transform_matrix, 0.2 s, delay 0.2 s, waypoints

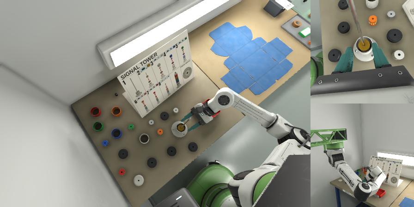R 592 -106 81, 15 69 -71, 98 -21 0, 48. Base. Camera 602 138 860, 22 -25 -94, -70 -72 2
matrix: 0.151 0.978 0.147 0.592 0.691 -0.211 0.692 -0.106 0.707 -0.003 -0.707 0.081; gripper: 0.048
base: 0.000 0.000 0.000

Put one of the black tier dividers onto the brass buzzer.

matrix: 0.067 0.996 0.065 0.535 0.704 -0.093 0.705 -0.109 0.707 -0.002 -0.707 0.075; gripper: 0.065
